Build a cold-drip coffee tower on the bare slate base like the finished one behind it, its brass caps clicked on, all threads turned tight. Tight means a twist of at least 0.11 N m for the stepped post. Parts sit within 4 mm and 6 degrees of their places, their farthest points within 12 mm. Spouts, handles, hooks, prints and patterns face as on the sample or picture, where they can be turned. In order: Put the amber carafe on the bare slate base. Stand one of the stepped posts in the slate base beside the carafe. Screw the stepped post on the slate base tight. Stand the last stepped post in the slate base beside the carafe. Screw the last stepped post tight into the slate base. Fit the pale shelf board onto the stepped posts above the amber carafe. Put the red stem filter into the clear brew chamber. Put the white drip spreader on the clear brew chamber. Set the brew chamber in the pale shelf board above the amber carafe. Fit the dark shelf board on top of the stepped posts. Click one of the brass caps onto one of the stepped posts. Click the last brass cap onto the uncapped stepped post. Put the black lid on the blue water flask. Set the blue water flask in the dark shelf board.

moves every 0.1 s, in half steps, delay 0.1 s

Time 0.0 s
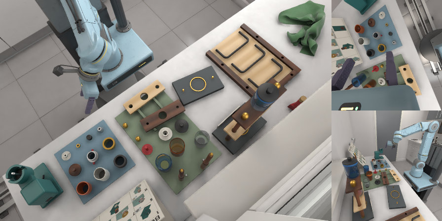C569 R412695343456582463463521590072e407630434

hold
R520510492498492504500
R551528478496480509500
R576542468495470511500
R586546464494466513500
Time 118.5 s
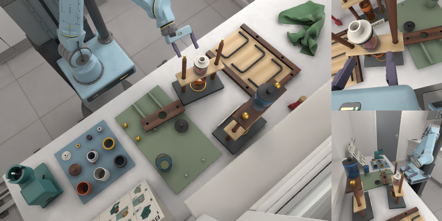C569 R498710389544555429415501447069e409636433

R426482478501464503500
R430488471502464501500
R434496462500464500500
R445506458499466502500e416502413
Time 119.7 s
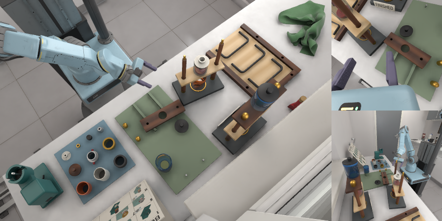C569 R470722361580557481478500403069e364644368

R481550433501464503500
R483548434499466502500
R481548433500466500500
R483548434502464501500
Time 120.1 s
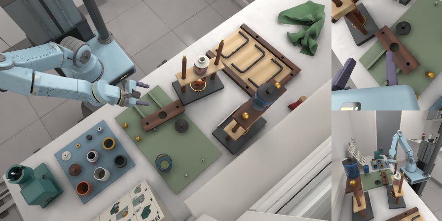C569 R467733347582557504505500400069e356659350

R483548434501464503500
R482548436499466502500
R478550434499464502503
R480548435501466503500
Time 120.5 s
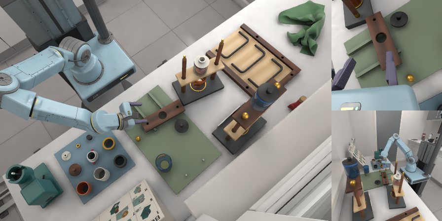C569 R463743333578557526532500405069e355671339

R483542443502470501500
R490526466502482501500
hold
hold
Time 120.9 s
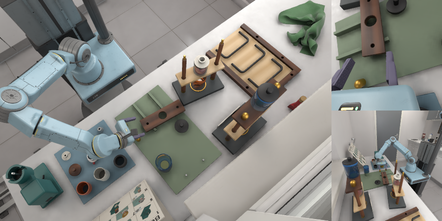C569 R460751323571557540548501412072e358681331

R501500503500500500500
hold
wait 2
R509512504
R520526510
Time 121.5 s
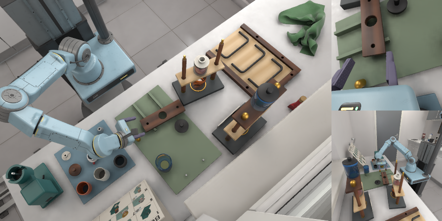C569 R460751323571557540548501413072e358681331

R523530511
R519526511
R517524510
R515522510
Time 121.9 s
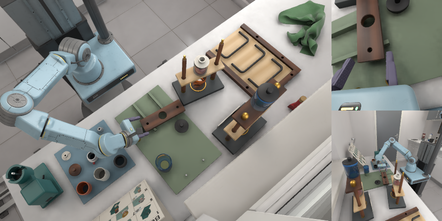C569 R464757326571557540549501413072e362686327

R507512508
R500504509
R497500505
hold
